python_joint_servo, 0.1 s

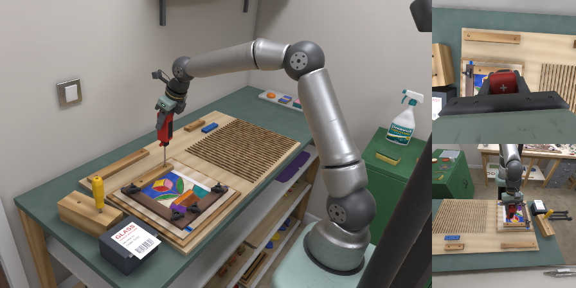R joints 19 32 27 83 -15 48 0, 684 2 236, 34 6 -94, 17 -99 0, 42. Torso joints 588. Base. Camera -17 729 762, 47 -72 -51, -81 -59 8
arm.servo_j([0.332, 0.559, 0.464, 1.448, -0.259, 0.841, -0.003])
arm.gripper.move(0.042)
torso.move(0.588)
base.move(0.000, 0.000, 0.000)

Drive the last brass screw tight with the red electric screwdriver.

arm.servo_j([0.328, 0.567, 0.456, 1.457, -0.262, 0.826, 0.013])
arm.gripper.move(0.032)
